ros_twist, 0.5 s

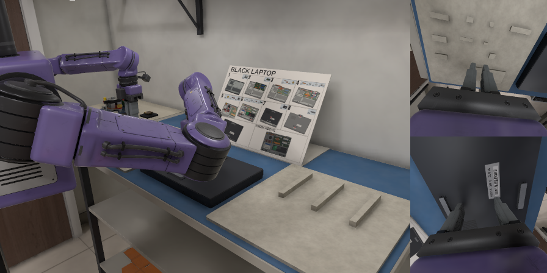R 490 41 54, 1 0 -100, -96 -27 -1, 69. L 391 376 115, 0 0 -100, 26 -97 0, 16. Base. Camera 94 -742 445, 44 83 -35, 87 -48 -4

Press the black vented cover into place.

right_twist: {linear: {x: -0.002, y: -0.001, z: -0.024}, angular: {x: 0.00, y: 0.00, z: 0.00}}
right_gripper: {position: 0.068}
left_twist: {linear: {x: 0.000, y: 0.000, z: 0.000}, angular: {x: 0.00, y: 0.00, z: 0.00}}
left_gripper: {position: 0.016}
cmd_vel: {linear: {x: 0.000, y: 0.000}, angular: {z: 0.000}}
